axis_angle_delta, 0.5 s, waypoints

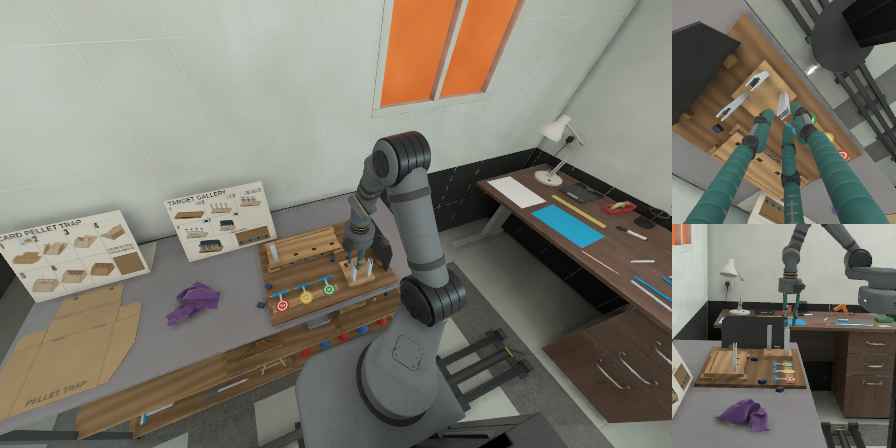R 454 -95 182, 1 0 -100, -100 -2 -1, 33. Base. Camera 15 142 921, 64 -23 -73, -34 -94 0

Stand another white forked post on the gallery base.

position: 0.2 0.1 -4.5; rotation: 0.00 0.00 -1.00 0.5
base: 0.0 0.0 0.0
